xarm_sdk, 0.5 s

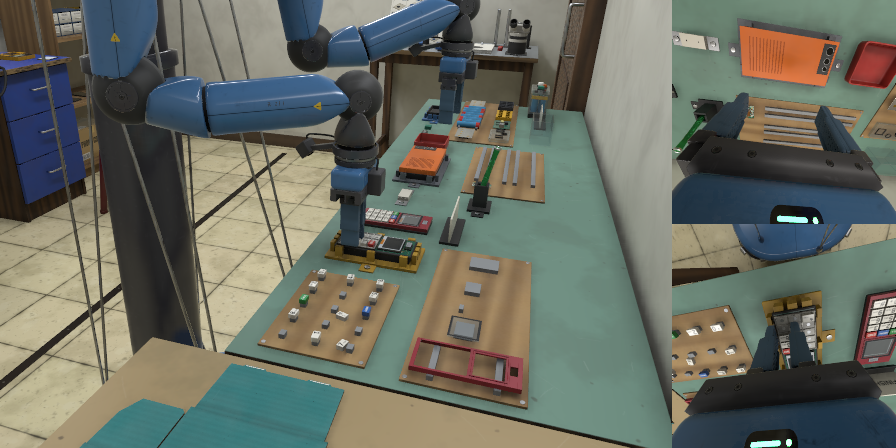R 345 -82 36, 0 0 -100, -5 100 0, 19. L 408 383 137, 0 0 -100, 0 100 0, 94. Base. Camera 608 -871 440, -31 85 -42, 93 35 2
right.set_servo_cartesian([345.1, -81.9, 35.8, 179.8, 0.0, -177.2])
right.set_gripper_position(176)
left.set_servo_cartesian([407.5, 382.9, 136.8, 180.0, 0.0, 180.0])
left.set_gripper_position(850)
base.move(0.0, 0.0, 0.0)

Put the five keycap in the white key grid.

right.set_servo_cartesian([355.5, -99.0, 50.0, 179.8, 0.1, -163.9])
left.set_servo_cartesian([407.2, 382.8, 136.7, 180.0, 0.0, 180.0])
